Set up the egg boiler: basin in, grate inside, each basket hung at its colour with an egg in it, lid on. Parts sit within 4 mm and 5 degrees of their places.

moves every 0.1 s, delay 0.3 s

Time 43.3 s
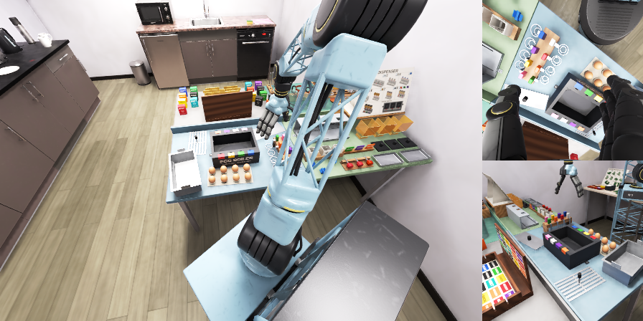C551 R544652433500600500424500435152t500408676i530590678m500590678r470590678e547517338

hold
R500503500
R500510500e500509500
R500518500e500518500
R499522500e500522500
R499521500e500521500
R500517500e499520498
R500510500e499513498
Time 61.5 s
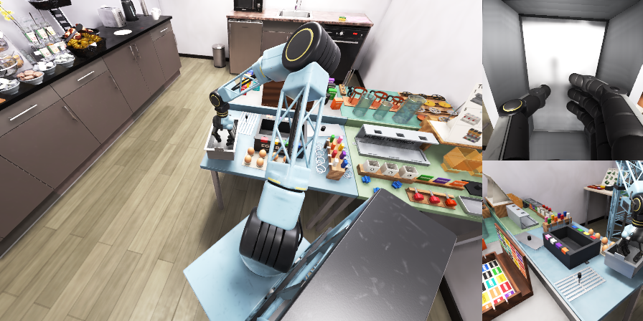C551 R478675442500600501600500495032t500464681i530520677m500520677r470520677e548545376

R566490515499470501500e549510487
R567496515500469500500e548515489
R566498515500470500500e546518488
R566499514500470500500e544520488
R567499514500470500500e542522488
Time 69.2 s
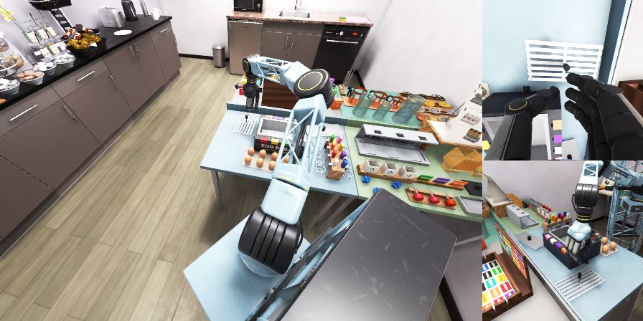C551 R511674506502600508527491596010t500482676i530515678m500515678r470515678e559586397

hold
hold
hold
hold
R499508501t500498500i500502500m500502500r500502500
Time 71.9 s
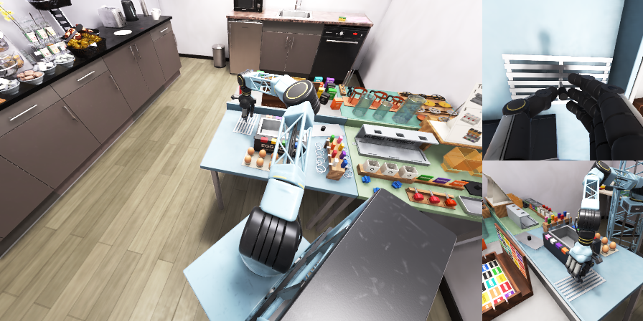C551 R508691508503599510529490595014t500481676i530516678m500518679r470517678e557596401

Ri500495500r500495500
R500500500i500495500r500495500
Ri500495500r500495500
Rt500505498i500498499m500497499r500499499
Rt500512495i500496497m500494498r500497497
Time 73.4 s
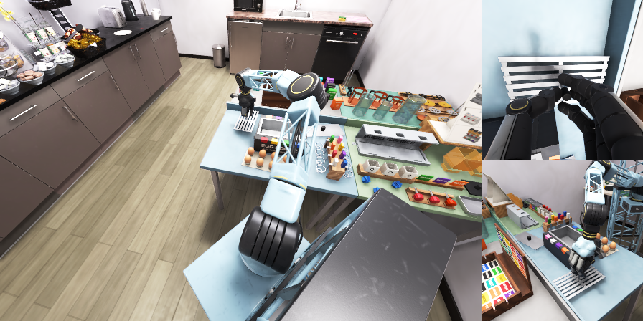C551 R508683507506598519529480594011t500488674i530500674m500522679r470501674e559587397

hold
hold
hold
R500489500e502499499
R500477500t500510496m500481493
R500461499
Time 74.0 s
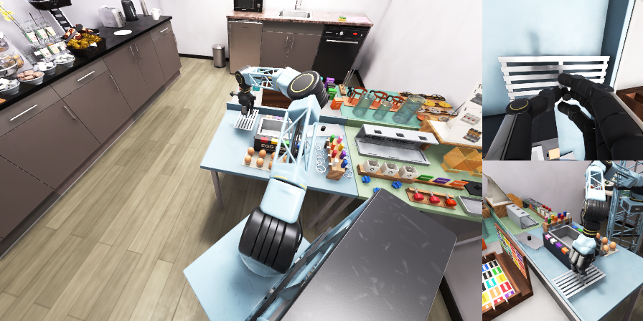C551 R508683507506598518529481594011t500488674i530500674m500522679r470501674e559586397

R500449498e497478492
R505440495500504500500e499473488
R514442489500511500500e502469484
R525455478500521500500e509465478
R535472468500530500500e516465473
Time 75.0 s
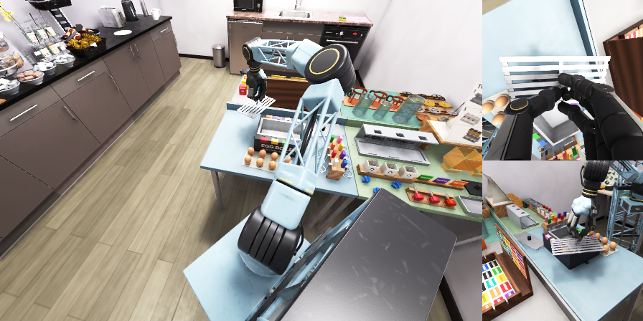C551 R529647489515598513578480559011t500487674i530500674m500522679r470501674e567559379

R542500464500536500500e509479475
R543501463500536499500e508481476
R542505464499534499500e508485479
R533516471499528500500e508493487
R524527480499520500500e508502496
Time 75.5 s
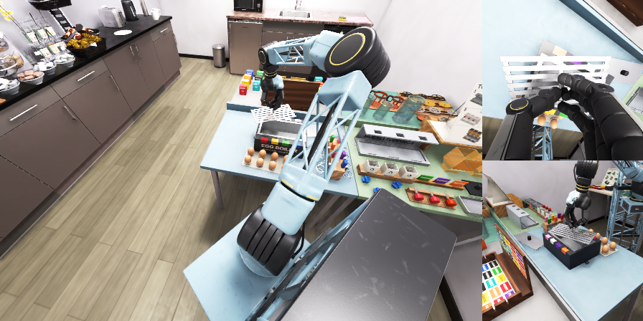C551 R552648468521598501598480498011t500487674i530500674m500521679r470501674e572546364

R513529489499511500500e506507503
R504523497e503508506
R499513500e501505505
Ri500499500m500480492r500499500
hold
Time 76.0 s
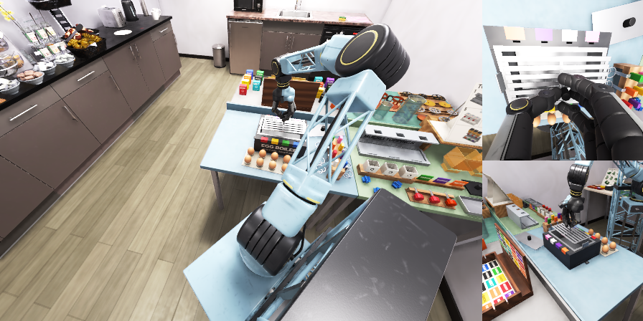C551 R561659461520598495594480474011t500487674i530500674m500521679r470501674e576546362

hold
hold
R501495499500500501500
R501492499500500503500
R501497499
R500505500500500502500
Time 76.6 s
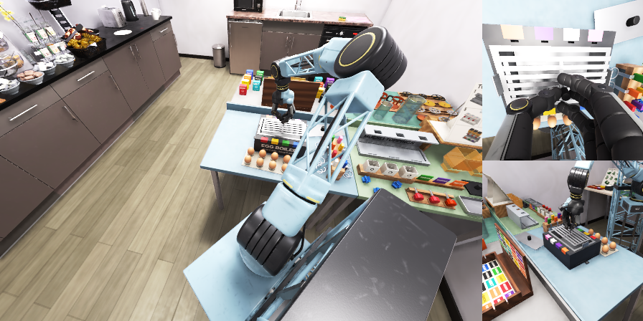C551 R560660461520598495595480474011t500487674i530499674m500521679r470500674e576546362

R500506500
Rt500510496m500479491
hold
hold
hold
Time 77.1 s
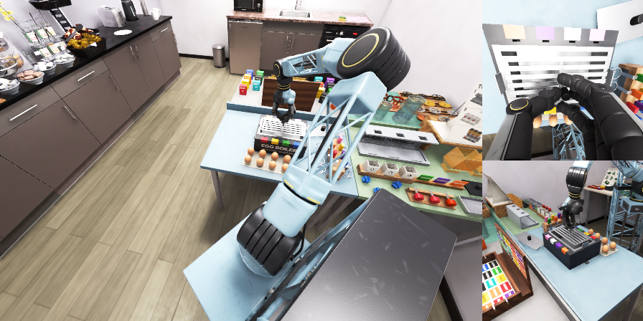C551 R561660461516599495595483474011t500487674i530499674m500521679r470500674e578547361

R499508501
R499517503500499500500e504509507
R499526502e506513509
R500530500e505513509
R500532500501500500500e503513509
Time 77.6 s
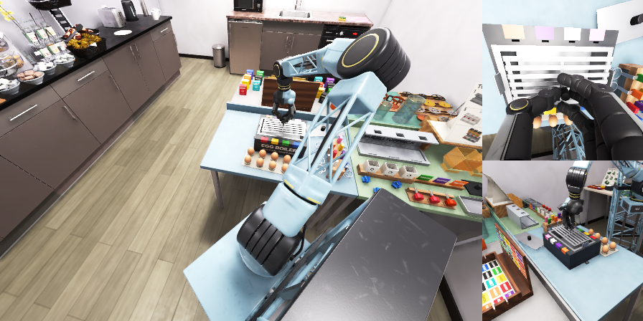C551 R561664461516599495595483475011t500486675i530499674m500521678r470500674e578549363

R499531501e503513509
R500527500e503512509
R500521499e502509507
R500514499e501506505
R500508500e501504503
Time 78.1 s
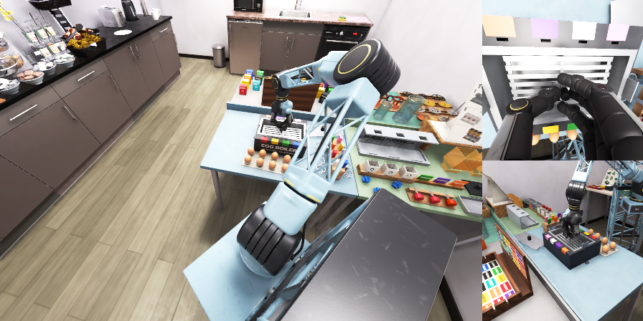C551 R561679462516599496595483475011t500486675i530499674m500521678r470500674e580556368

R500503500
hold
hold
hold
Rt500505498m500489496
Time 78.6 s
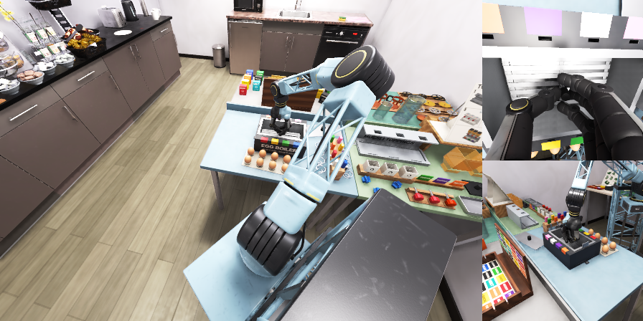C551 R561685461516599496595484475011t500486675i530499674m500521678r470500674e581558369

Rt500501500m500499500
Rt500499500i500501500m500501500r500501500
Rt500499500
Ri500502500m500500499r500502500
Rt500499499i500502500m500500499r500502500
Rt500495500i500506501m500504500r500506501
Rt500489500i500516502m500508499r500516502
Rt500486501i500520503m500511500r500521503
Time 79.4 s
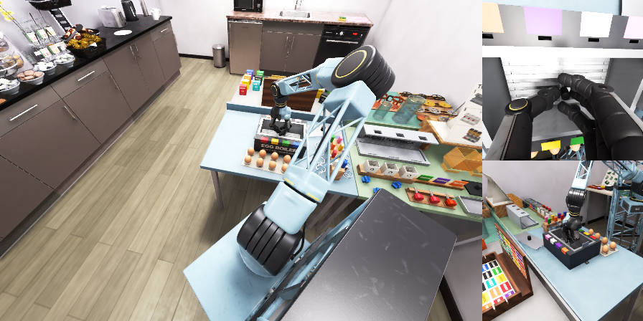C551 R561685461516599496595484475016t500484675i530501674m500523678r470502674e581558369

Rt500490501i500520503m500507500r500518503
Rt500495501m500502500r500512502
Ri500507501m500498500
Rm500497500
Rm500497500
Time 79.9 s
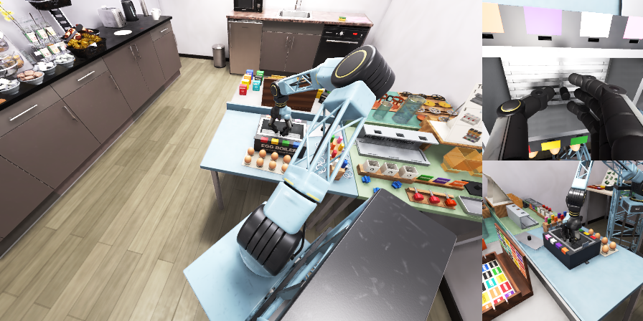C551 R561685462516599496595483475038t500472676i530523677m500533678r470523677e581558369

R500496500i500501500m500497500
R500488500m500497500
R500477500m500497500
R500468499e497487490
R500464499e498486488
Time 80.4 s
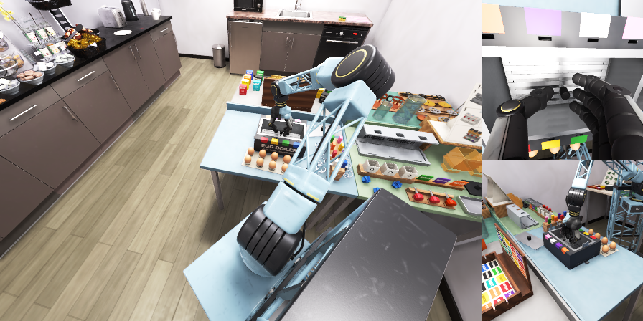C551 R561681462516599496595484475034t500471676i530526678m500528678r470526678e580557369

R500463500e497486489
R499467500e496487491
R499475500e496491493
R500485500e498495496
R501494500
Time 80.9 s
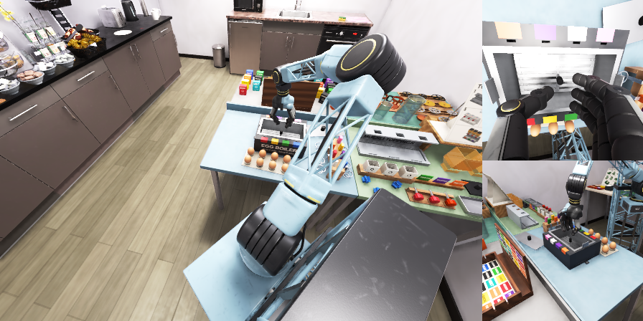C551 R560664461516599496595483475032t500471676i530526678m500527678r470526678e579549363

hold
hold
hold
Rt500497501i500506502m500503501r500506502
Rt500482506i500525505m500518505r500526505
Rt500458506i500566498m500540505r500566498
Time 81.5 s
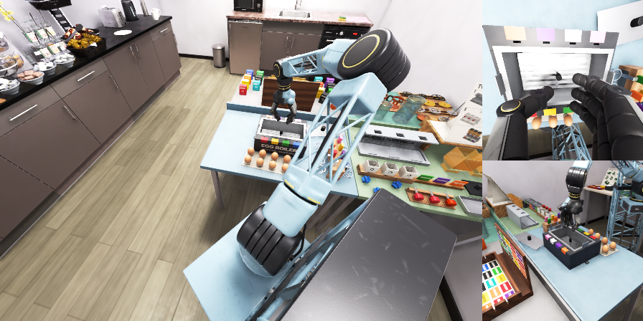C551 R561660462516599496595483475032t500471676i530526678m500527678r470526678e578547362

Rt500443500i500577488m500550501r500577488
Rt500451495i500565480m500546495r500565480
Rt500468492m500529494
Rt500485495i500516489m500515496r500516489
Ri500512491r500511491
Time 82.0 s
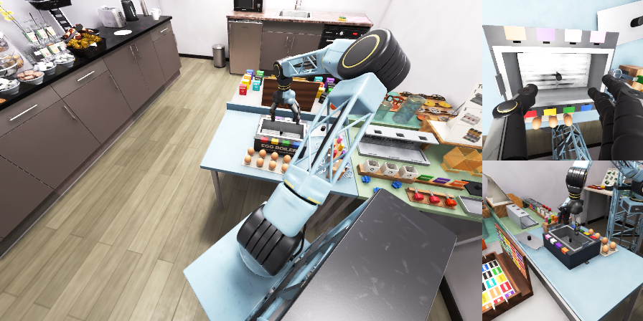C551 R561660462516599496595483475141t500416680i530608669m500581681r470608669e578547362

Rt500497499r500508493
R500500498t500503500i500506495m500496500r500507495
R500500495500501500500t500507500m500492500
R501499493501502500500t500510500m500490500
R501499493501502500500t500510499i500501499m500490499
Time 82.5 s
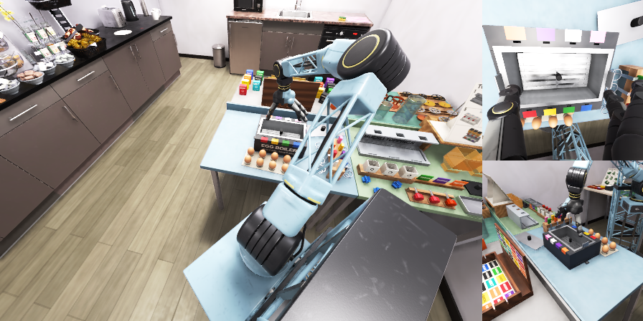C551 R561661461516599496595483475152t500409677i530623658m500588678r470625657e578547361

R501500492501502500500t500509499m500490500
R500501493501502501500t500508499m500489500
R500499491501502501500t500507500m500489500
R501499488501503500500t500507500m500488500
R502500485502504500500t500507500m500489500
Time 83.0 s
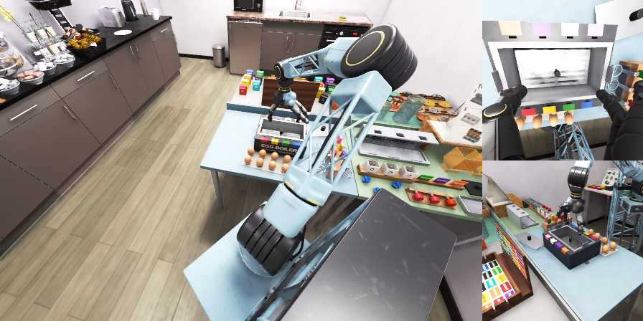C551 R561661457515599497594484471128t500422676i530624657m500573678r470625657e578544358

R502500484502504500500t500507500m500489500e503490485
R502499484502504500500t500508500m500489500
R501500484502504501500t500508500m500488500
R501500483502504501500t500509500m500488500
R502499482502504500500t500509500m500488500
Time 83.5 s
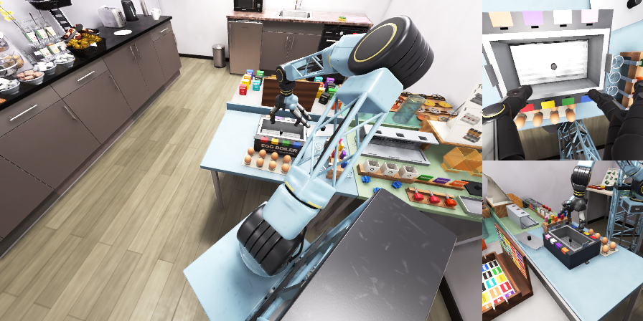C551 R562661450515599499592486464102t500432676i530624657m500556678r470625657e579539351

R502499481502505500500t500509500m500488500
R502500480502505500500t500510500m500488500e498488482
R502500480502505500500t500509500m500495500e498489482
R502500480503505501500t500509500m500495500e496488482
R501500480503505500500t500510500m500497500e491485483
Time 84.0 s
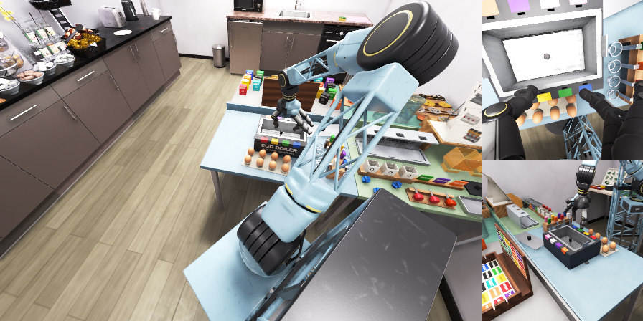C551 R563660440515599503589488456072t500443676i530624657m500539678r470625657e577532342

R502501480502505500500t500511500e483483486
R502504481502506500500t500512500e477483488
R501505482503506500500t500502499m500496499e476484490
R502506481503506500500t500507498i500496503m500487497r500497502e479486490
R502506482503505500500t500503500i500501500m500501500r500499500
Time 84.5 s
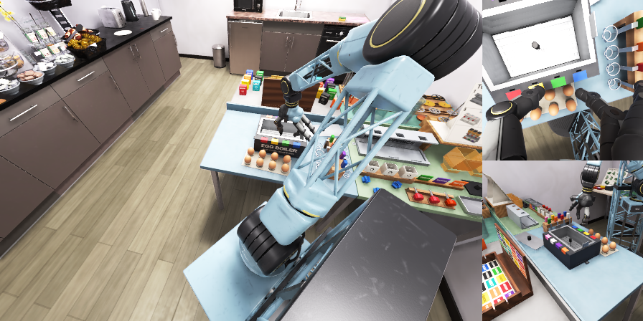C551 R564661429515599506584491447053t500457676i530624657m500534678r470625657e570524334

R502507483503505499500t500502500i500501500m500501500
R501508484502505499500t500503500m500507501r500502498e483491496
R501510487502505500500m500503501e484494500
R500512492502505500500
R501514493502504499500i500501499
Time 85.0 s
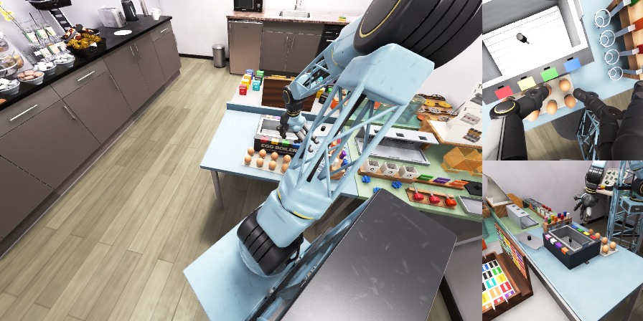C551 R565665420517598510578493438046t500462676i530625657m500531677r470624657e561518330

R501514495502504499500
R500514495502504499500
R500513495502504500500
R499511496501503500500
R500509497501502499500
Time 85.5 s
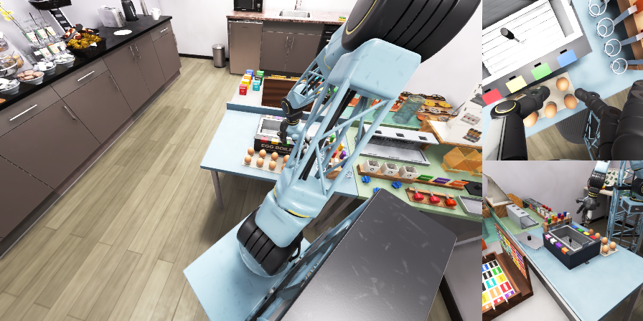C551 R566673417518597513572495431046t500464675i530623658m500533678r470624657e557518332

R500507499
R500506500501501500500e493501506
R500506500e490500507
R500506500501501499500e491500507
R500505500e494501506
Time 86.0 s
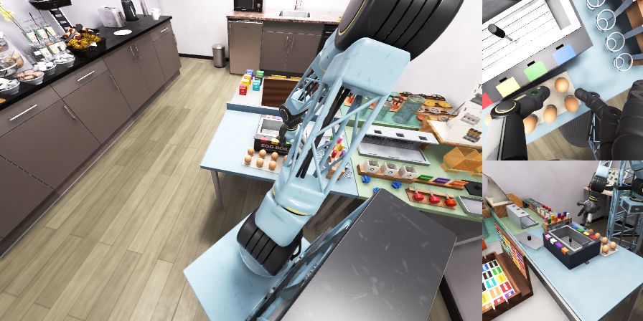C551 R565677415519597514570497428046t500464675i530623658m500533678r470624657e555519335

R500502499500501500500e497501503
hold
hold
hold
hold
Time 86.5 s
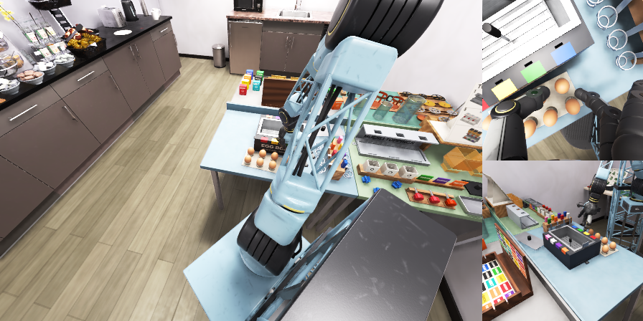C551 R565679415520597514569497427046t500464675i530623658m500533678r470624657e552519337

R500509500e496503508
R501517500e491506517
R501522500e489507521
R501521499e487508522
R500520499e486508521
R499516500e486507517
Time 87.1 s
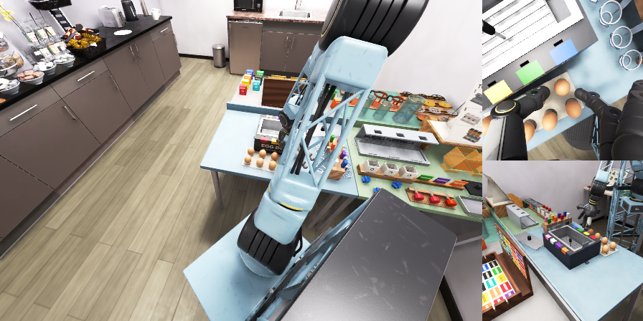C551 R566687415519597514569497427046t500464675i530623658m500533678r470624657e550521343

R500508500e491504510
R500502500
hold
hold
hold
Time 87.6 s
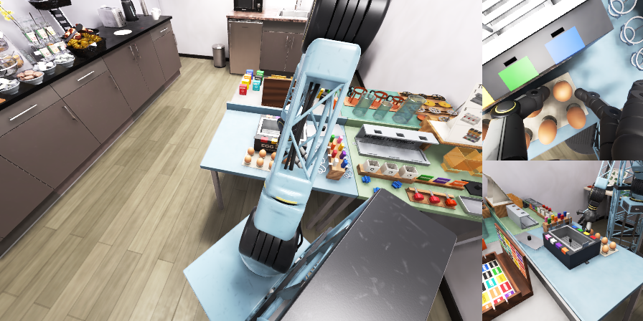C551 R566692415519597514569497427046t500464675i530623658m500533678r470624657e545524350

Rt500503501m500496500
R501500500t500504501m500494500
Rt500504500
Rt500505500m500494500e496500501
Rt500506500m500494500
Rm500494500
Rt500505500m500499500
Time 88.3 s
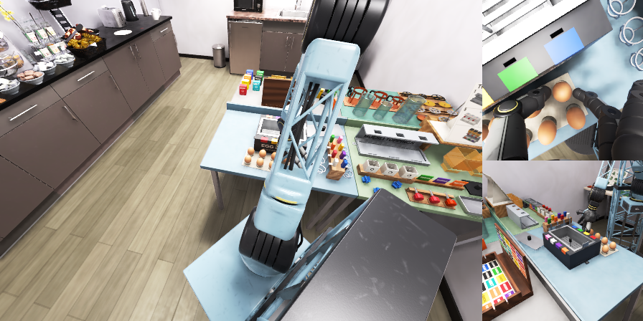C551 R566692415519597514569497427036t500468676i530623658m500527678r470624657e544524351

Rt500502500
Rt500503499i500501499m500494498r500499501
R500500500t500504499i500498502m500490497r500496503
Rt500504498i500496504r500495505
Rt500505498i500495504r500494505
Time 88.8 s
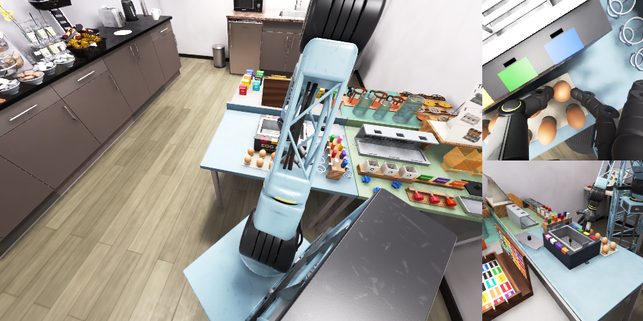C551 R566692415520597514569497427029t500472676i530623658m500525679r470624657e544523351

Ri500495504r500494505
Ri500496503r500492506
Ri500495503r500492506
R500496500i500496503r500492505
R500488500i500495503r500494504e495494492
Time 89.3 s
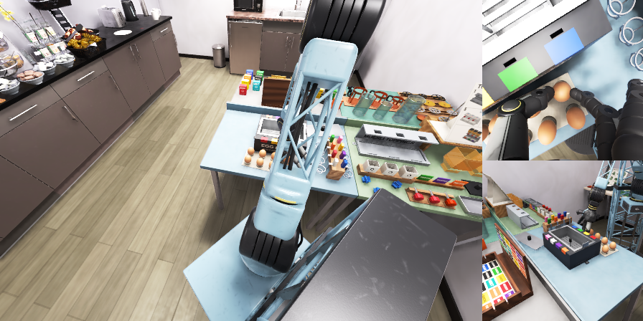C551 R566692415520597514569497427027t500473676i530617663m500523678r470617663e543523351

R504479497500501500500i500495503e492489484
R511472494500503500500t500503500m500496499e494486476
R525471487500508500500t500503500i500495503m500496499r500497502e501486473
R537477481500513500500t500498501i500516488m500503502r500517488e508489476
R527488486500510500500t500500501m500501502
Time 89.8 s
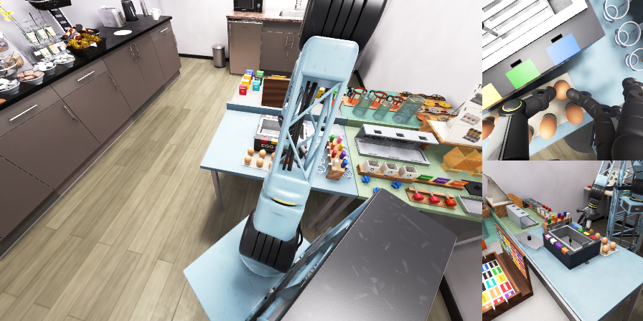C551 R567686414520597514568497427016t500477674i530610668m500516676r470608669e541519344

R510497495t500502501m500500502
R500500500m500497501
Rt500504501m500496501
Rt500504500m500496500
Rt500504500m500495500
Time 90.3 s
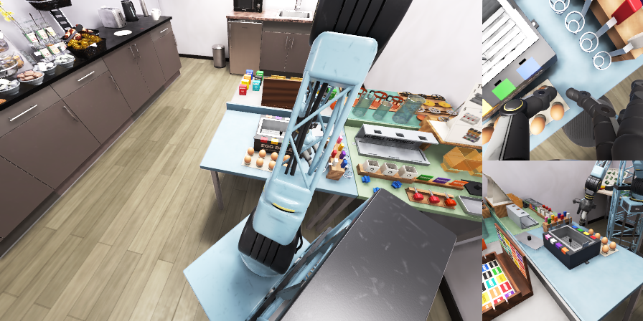C551 R579678409521597512557497418014t500478675i530624658m500516678r470623659e543516337

Rt500505500m500494500
Rt500505500m500495500
Rt500505500
R498500501t500498500m500507500
R495501502500499500500t500494500m500511500
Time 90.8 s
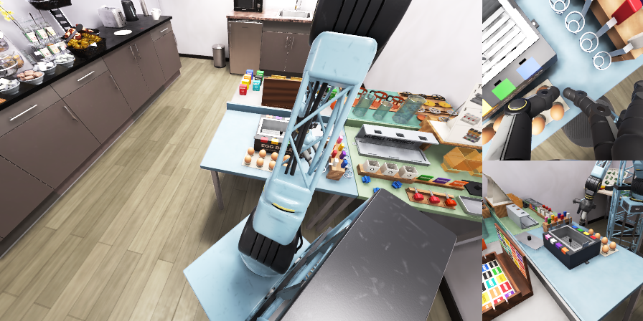C551 R579678409522597511557497418002t500484676i530625657m500509678r470623658e543516337

R493501503500497500500t500490500m500514500
R492501504500497500500t500488500m500513500
R491501505500497500500t500487500m500512500
R488502506500496500500t500487500m500512500
R486503506500495500500t500490500m500510500
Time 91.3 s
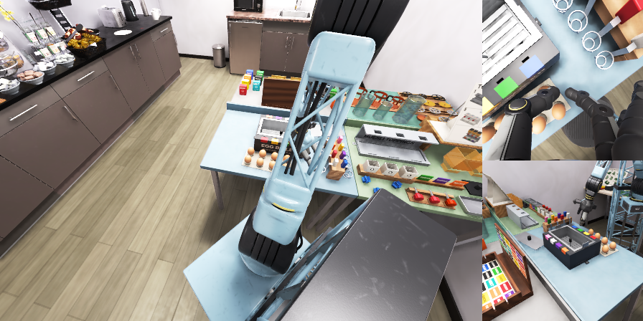C551 R576678410521597512560497420016t500480676i530625657m500519678r470623658e542516338

R486503506500495500500m500506500
R487502506500496500500
R490501505500497500500
R492501504500497500500
R493501503
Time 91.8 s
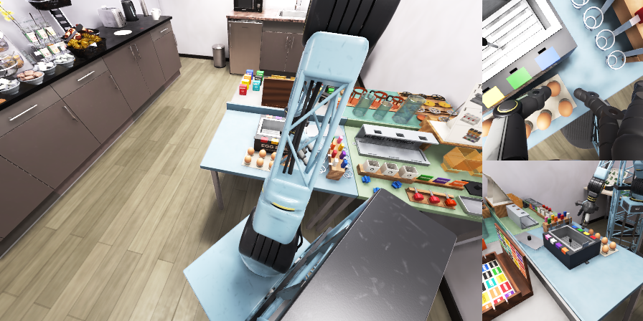C551 R570679413521597514566497425044t500465676i530625657m500533678r470623658e540517340

R495501503500498500500
hold
R499500500
hold
hold
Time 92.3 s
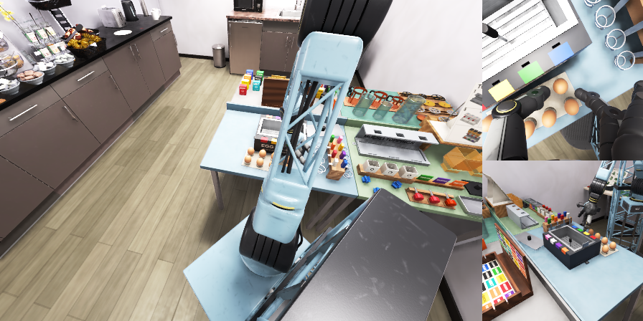C551 R566680415520597514569496428045t500464676i530625657m500533678r470623658e539517341

hold
R500508500
R500517501
R499522501
R500522500e502511518
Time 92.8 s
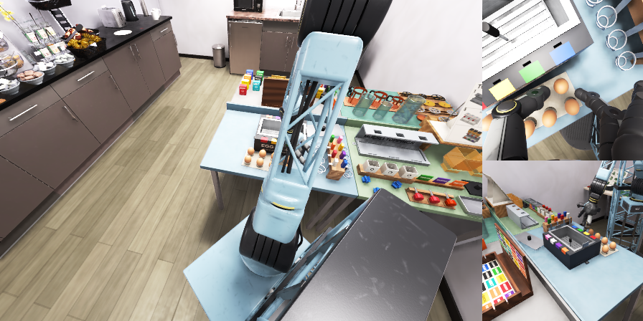C551 R566682415520597514569497428045t500464676i530625657m500533678r470623658e539518342

R500519500e506510515
R501516500e507508512
R500509500e504505507
Re501502502
hold
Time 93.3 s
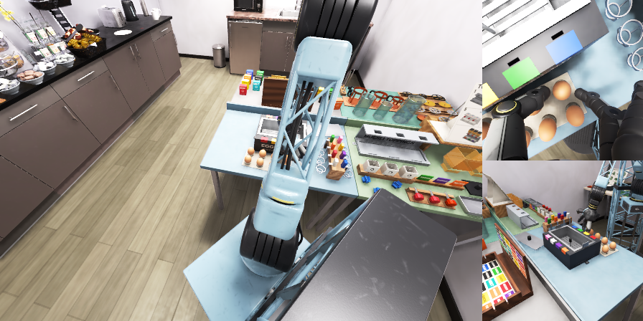C551 R566692415520597514569496428045t500464676i530625657m500533678r470623658e541523351

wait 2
Rt500502500m500498500
Rt500505500m500494500
hold
Rt500505500m500494500
Rt500505500m500494500
Rt500505500m500494500
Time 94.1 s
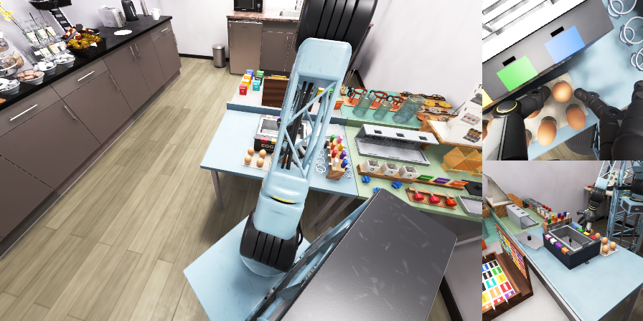C551 R566693415520597514569497428040t500467676i530625657m500530678r470623658e541524352

Rt500505500m500498500
Rt500502499i500499501m500496498r500501499
Rt500504498i500495504m500491496r500499501
Rt500507497i500493506m500486495r500494505
Ri500493506m500488496r500491507
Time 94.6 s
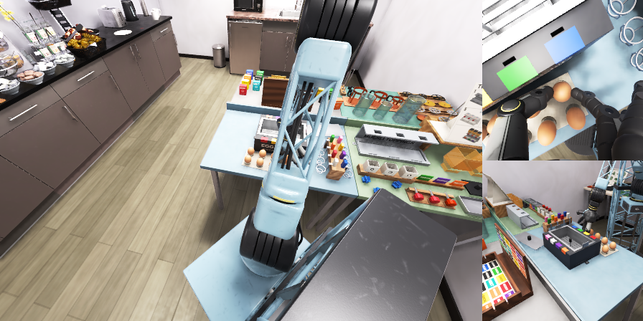C551 R566693415520597514569497428031t500472676i530625657m500526679r470623658e541523352

Ri500492506m500489497r500491507
Ri500492506r500492506
Ri500492506r500492505
Ri500492505r500492505
R499499500i500492505r500493505
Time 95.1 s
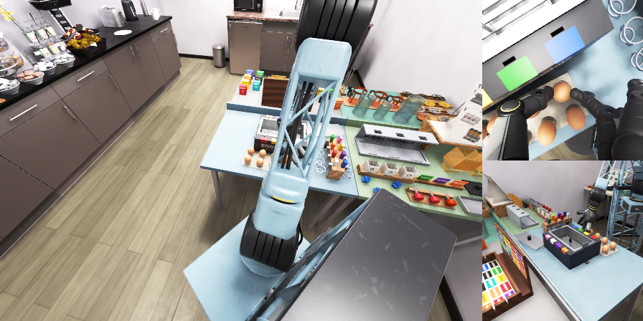C551 R566693415520597514569497428028t500472675i530614665m500524677r470613666e541524352

R500492500i500492505r500492505e497496495
R501484499t500507498i500492504r500495503e496491488
R507475496500503500500t500504499i500495503m500496499r500501499e501487478
R517470491500506500500t500502500i500499500m500499500r500504497e506486471
R532472483500511501500t500502500i500501499m500498500r500503498e509487471
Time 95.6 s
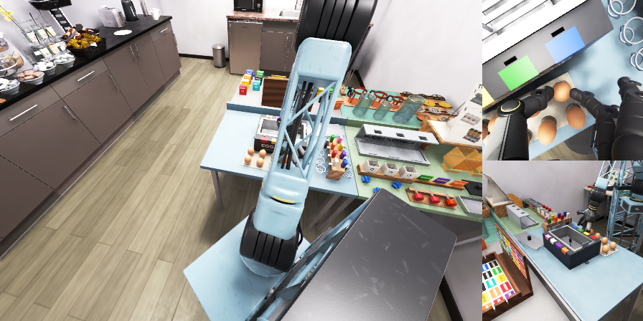C551 R566689415520597514569496428016t500476674i530603673m500516675r470602674e540522349

R534482482500512501500t500498502i500524483m500503503r500521485e509492480
R520493491t500500502i500524483m500501503e506497491
R505499498t500501502m500500503
Rt500503501m500496501
Rt500504500m500495500
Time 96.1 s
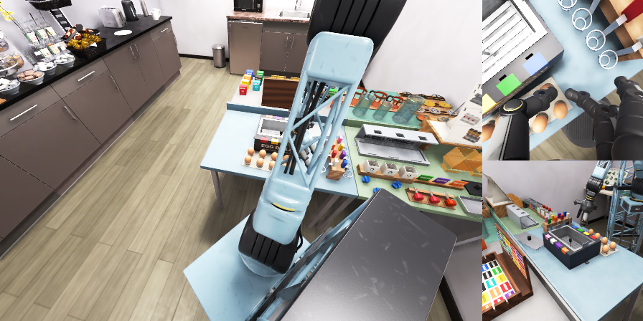C551 R578678409521597512558497418015t500478675i530612667m500516677r470614666e543516337

R500500500t500505500m500494500
Rt500505500m500494500
Rt500505500m500495500
Rt500502500m500503499
R498500501500499500500t500497500m500508499
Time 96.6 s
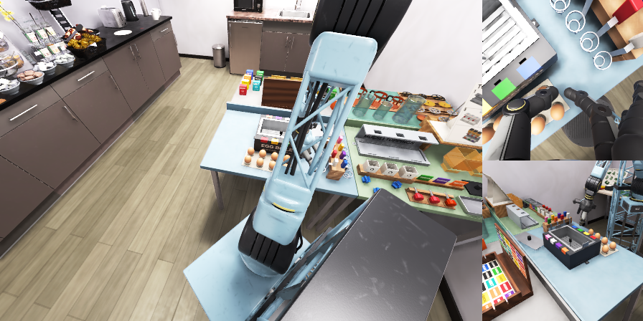C551 R578678409521597511558497418004t500482676i530624657m500510679r470624657e543516337

R494501503500498500500t500493500m500512500
R492501504500498500500t500490500m500513500
R492501504500498500500t500489500m500512500
R490502504500497500500t500488500m500512500
R487503506500495500500t500488500m500511500
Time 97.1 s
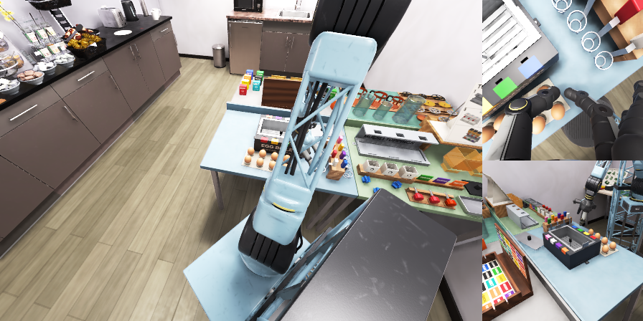C551 R576678410521597512559497420016t500479676i530624657m500519678r470624657e543516338

R486503507500495500500
R486502507500495500500
R488502506500496500500
R491501504500497500500
R493501503500498500500
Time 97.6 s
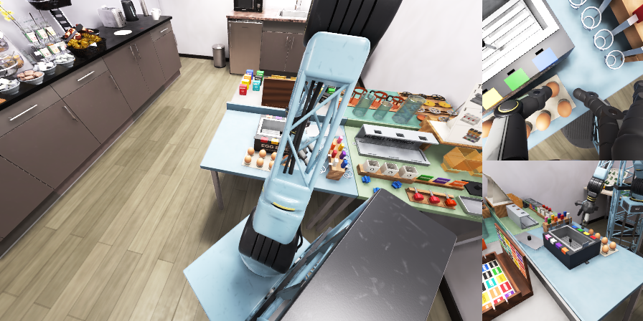C551 R570680413520597513565497424043t500466676i530624657m500532678r470624657e541517340

R493501503500498500500
R495501503500498500500
hold
hold
hold
